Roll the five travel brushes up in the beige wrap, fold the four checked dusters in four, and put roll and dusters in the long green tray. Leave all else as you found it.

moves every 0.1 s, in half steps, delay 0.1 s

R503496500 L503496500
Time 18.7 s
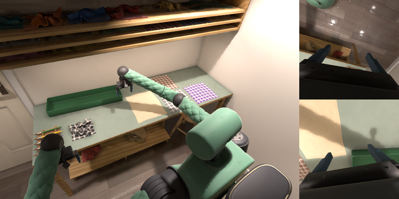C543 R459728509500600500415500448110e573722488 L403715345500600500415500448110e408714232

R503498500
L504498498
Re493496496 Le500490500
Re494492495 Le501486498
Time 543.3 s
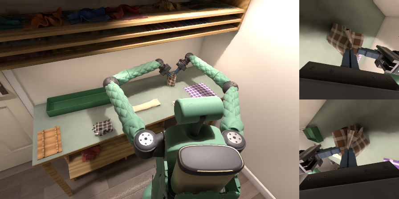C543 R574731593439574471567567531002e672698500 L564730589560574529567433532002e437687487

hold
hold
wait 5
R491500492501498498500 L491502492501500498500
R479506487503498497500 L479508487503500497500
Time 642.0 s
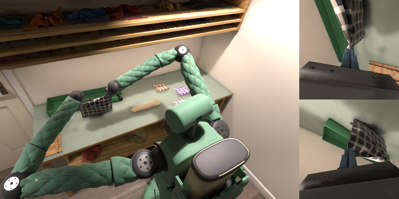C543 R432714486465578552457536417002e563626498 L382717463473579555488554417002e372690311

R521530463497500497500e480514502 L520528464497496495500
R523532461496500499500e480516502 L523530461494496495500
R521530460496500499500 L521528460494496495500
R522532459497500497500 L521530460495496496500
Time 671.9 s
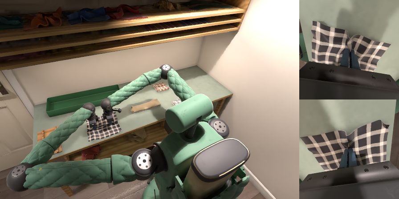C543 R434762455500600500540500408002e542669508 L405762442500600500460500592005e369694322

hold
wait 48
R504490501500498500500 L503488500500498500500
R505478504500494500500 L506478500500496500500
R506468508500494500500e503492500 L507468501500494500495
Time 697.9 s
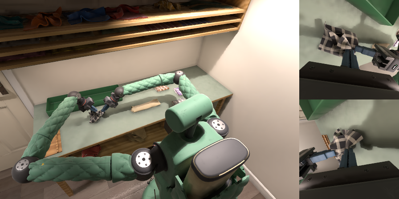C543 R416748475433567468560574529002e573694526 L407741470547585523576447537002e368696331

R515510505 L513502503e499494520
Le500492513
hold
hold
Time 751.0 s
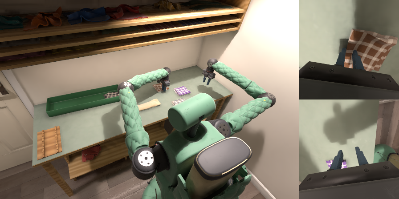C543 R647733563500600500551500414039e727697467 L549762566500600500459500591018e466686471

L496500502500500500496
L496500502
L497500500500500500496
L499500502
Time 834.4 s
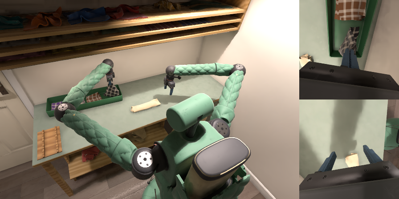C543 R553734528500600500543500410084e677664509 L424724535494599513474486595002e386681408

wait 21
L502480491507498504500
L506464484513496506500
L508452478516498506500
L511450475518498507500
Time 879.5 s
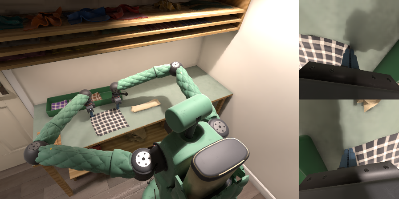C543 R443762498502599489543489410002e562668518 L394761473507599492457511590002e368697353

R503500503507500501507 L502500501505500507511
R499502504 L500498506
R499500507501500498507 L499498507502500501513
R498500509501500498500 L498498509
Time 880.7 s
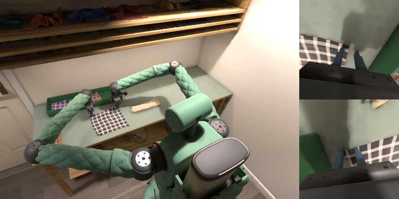C543 R441761502501600498543498410036e560665516 L392761477501600498457503590036e368696354

R501470498504500501500 L501470498
R502480501 L503480500502500501500
hold
hold
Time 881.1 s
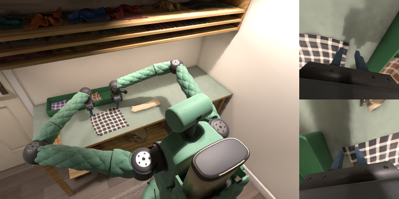C543 R441756502500600500543500410036e561661516 L392756477500600500456500590036e368695353

hold
R504488480 L513488488
R506480463 L525480474
R506478453e485492490 L531478466
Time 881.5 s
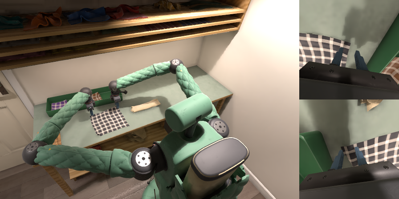C543 R441755499500600500544500410036e561661516 L393755475500600500456500590036e368695352

R506480450e484490489 L537480466
R505488454e481500492 L536488467
R504496456e478504492 L536496470
R502502454e478506492 L538502472
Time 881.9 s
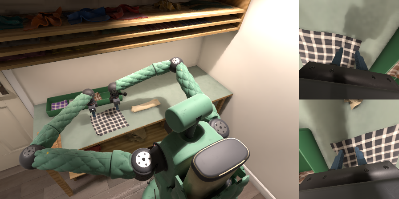C543 R442752489500600500543500410036e560656513 L400752468500600501456499590036e368695346

R502504452e475510492 L540504471
R501506453e475510492 L540504471
R501508453e474510491 L538506474
R501506462e477512493 L531506479
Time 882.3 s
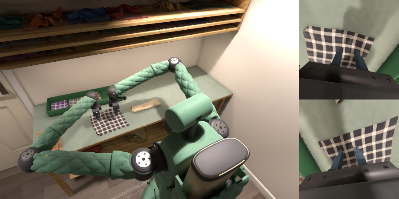C543 R441754479500600500544500410036e556655511 L408754462500600500456499590036e368695343

R502504470e481510494 L526504482
R502500483e484512497 L518500489
hold
R501498498
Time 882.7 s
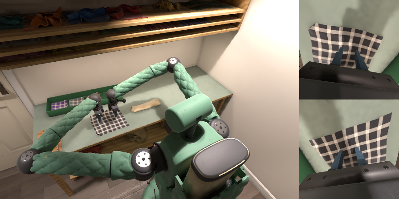C543 R441755473500600500544500410036e554655510 L413755459500600500457500590036e368696341

hold
L501498498
R503506500 L501506498
R504516498 L503514500
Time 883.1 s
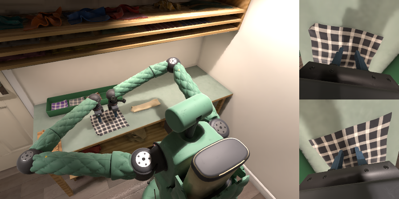C543 R441755473500600500544500410036e554655510 L413755459500600500456500590036e368696341

R504522498 L503522500
R503522500 L503522500
R503522497 L501520498
R503516497e487518500 L501516498
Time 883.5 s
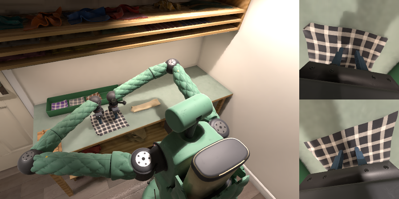C543 R441761473501600500543500410036e553658511 L413761459500600500456500590036e368697341

R501508498 L503508500
L503500500
R503502500
hold
R503502500500500500494 L503500500500500500494
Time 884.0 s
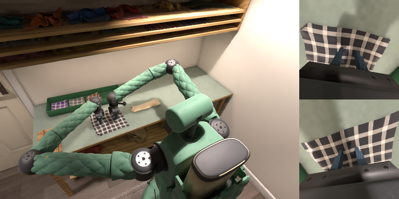C543 R441762473500600500543500410036e552659511 L413762459500600500456500590036e368698342

hold
hold
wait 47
R503502500500500500496 L503500500500500500495
hold
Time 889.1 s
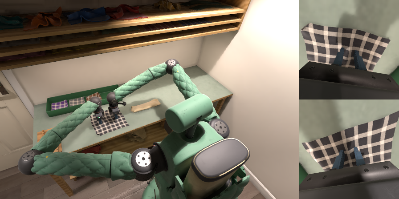C543 R441762473500600500543500410030e552659511 L413762459500600500457500590030e368698342

hold
hold
R503502500500500500496 L503500500500500500496
hold
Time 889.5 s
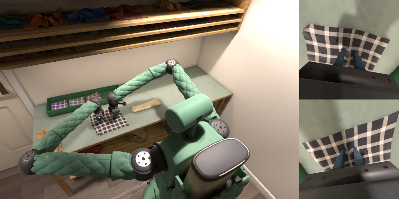C543 R441762473500600500543500410026e552659511 L413762459500600500456500590026e368698342

R503502500500500500497
hold
R503502500500500500497 L501500498500500500496
hold
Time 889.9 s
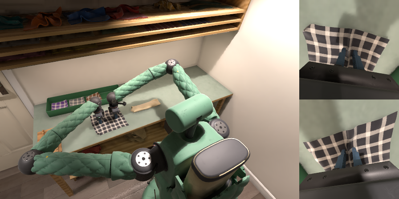C543 R441762473500600500543500410020e552659511 L413762459500600500456500590022e368698342

L503500500500500500497
hold
R503502500500500500496 L501500498500500500497
hold
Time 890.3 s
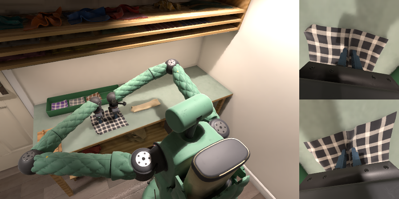C543 R441762473500600500543500410017e552659511 L413762459500600500457500590015e368698342

R503502500500500500496 L503500500500500500497
hold
R503502500500500500497 L501500498502500501497
hold
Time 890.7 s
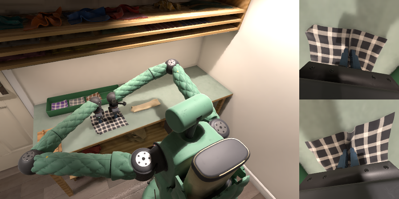C543 R441762473500600500543500410009e552659511 L413762459500600500457500590009e368698342

R501502498500500500504 L503500500500500500505
R503502500500500500495 L503500500499500502495
hold
L503500500500500500500
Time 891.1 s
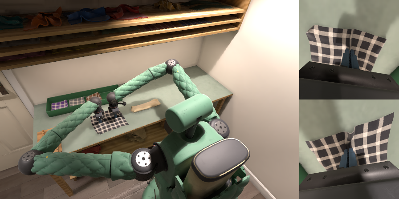C543 R441762473500600500543500410004e552659511 L413762459500600500457500590004e368698342

hold
hold
hold
R501492498 L501490498
R503480497 L503478497e500490503
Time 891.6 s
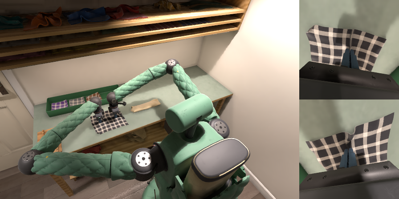C543 R441762473500600500543500410002e552659511 L413762459500600500457500590002e368698342

R504468498 L504466498
R504462498 L505460497
R504460498502500501500e500488494 L505460494502500501500
R504456495503500503500e499482492 L504458495
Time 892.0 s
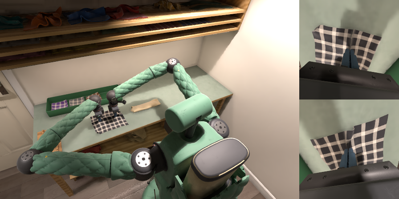C543 R441757473500600500543500410002e554656510 L413757459500600500457499590002e368696341

R504452493503500503500e501480493 L504452495504500501500
R505452494504500501500 L505450494504500501500
R505450494504500501500 L507450492503500503500
R505450491503500503500 L507450492503500503500
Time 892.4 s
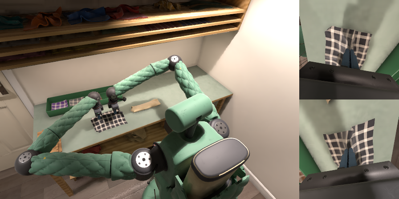C543 R442747472499600503543503410002e556649508 L413747457499600503456497590002e368693339

R507450492503500503500e501480490 L505450494503500503500
R505450491506500502500 L504450493505500504500
R503452490 L503452490506500502500
R502454491503500503500 L503454490504500501500
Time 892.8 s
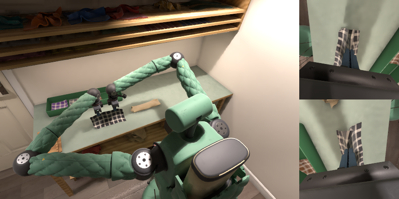C543 R443737470497600506543507410002e558642506 L414737456496600506457493590002e368691337

R502460494503500503500 L502460491503500503500
R502466494504500501500e495486488 L502466494503500503500e498490496
R502478494504500501500 L503478497
L503490497
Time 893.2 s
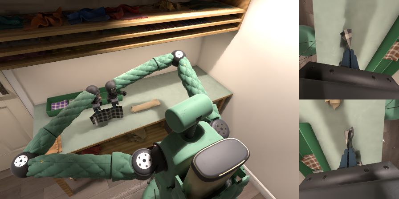C543 R442728469496600509543509410002e560637504 L414728454495599509457490590002e368689334

hold
hold
hold
hold
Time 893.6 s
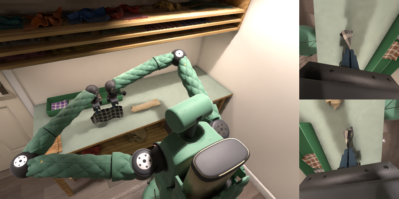C543 R442728468496599510543510410002e559636503 L414728454495599509457490590002e368688334

hold
hold
hold
hold
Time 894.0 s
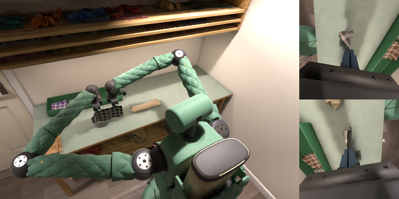C543 R442728468496599510543510410002e560636503 L414728454495599509457490590002e368688334

hold
hold
hold
hold
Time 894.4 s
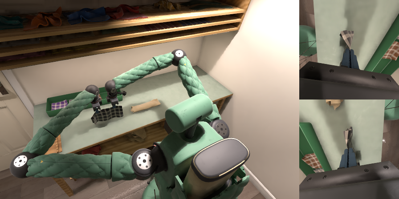C543 R442728468496599510543510410002e560636503 L414728454495599509457490590002e368688334

hold
hold
hold
hold
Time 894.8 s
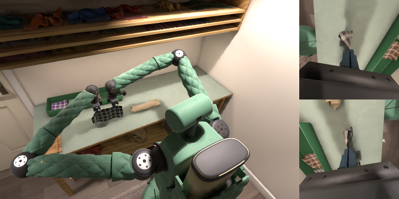C543 R442728468496599510543510410002e560636503 L414728454495599509457490590002e368688334

hold
hold
hold
R483496496506488505500 L483496496507512504500
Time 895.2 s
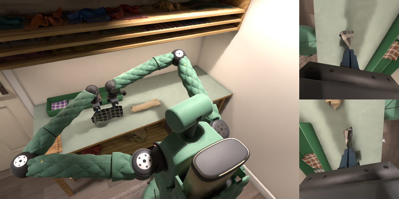C543 R442728468496599510543510410002e560636503 L414728454495599509457490590002e368688334

R462496492513476509500 L462494492516524506500
R454496487515472510500 L454494489519526506500
R454494489515472510500e462506483 L455496491518526507500
R460494495514472512500e471506488 L464496493517528504500
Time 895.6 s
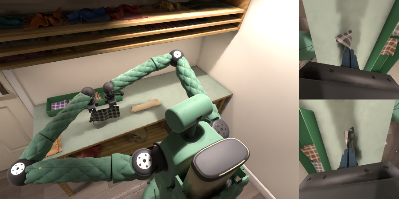C543 R435727467489598516555519419002e555637501 L407727453494598519470480593002e369691325

R468496494510472513500e481512497 L473496495516530500500
R472498492508472515500 L475496495516530500500
R474498493508470515500 L477496496516530500500
R475498492508470512500 L478496495516528500500
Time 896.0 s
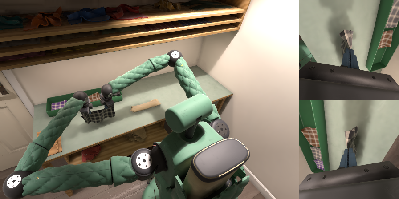C543 R427727466477595520568531434002e552636500 L399727452499595531491469595002e371694314

R477498493508470512500 L480498496514530499500
R477498493508470512500 L481498494514530499500
R480498493508470512500e495520509 L485498495516528500500
R481498494508470515500e495520509 L489498498516528500500
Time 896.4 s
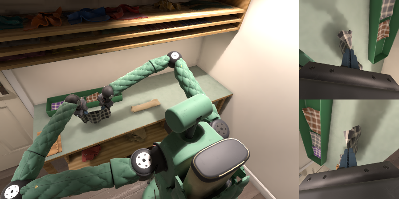C543 R421728464464591519578541454002e552640502 L394727451508591541512458590002e373696305

R481496494508470515500 L489498498514530499500
R478498495505470512500 L490498499513530498500
R478500495502470510500 L492498501511530496500
R478498495501468508500 L490496502508532497500
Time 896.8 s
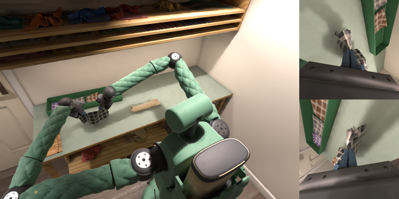C543 R416728463451586514582551474002e554643505 L391728451519586548531449580002e374698300

R483496496501470508500e497542519 L493496502507530495500
R491496498500482506500e495526509 L499496502503518497500
L501496498
hold
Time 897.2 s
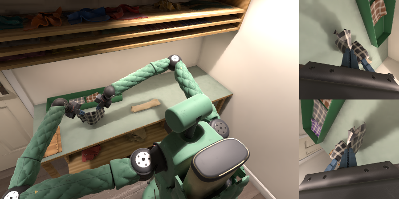C543 R412728463445583504583555491002e555649508 L389728451531583547544444570002e374698300

hold
hold
hold
hold
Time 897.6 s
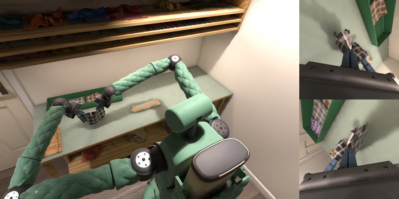C543 R412728462445583504583555492002e555649508 L389728451531583546544444570002e374698300

hold
hold
hold
hold
